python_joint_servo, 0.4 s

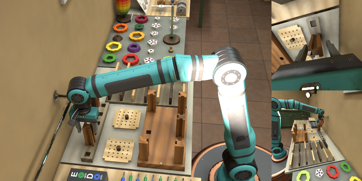R joints 15 9 94 0 77 99, 723 -174 915, 0 0 -100, 92 -40 0, 62. Camera 723 760 1928, -17 -73 -66, -96 27 -5
arm.servo_j([0.257, 0.156, 1.639, 0.002, 1.345, 1.728])
arm.gripper.move(0.062)

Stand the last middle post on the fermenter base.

arm.servo_j([0.257, 0.159, 1.651, 0.002, 1.332, 1.728])
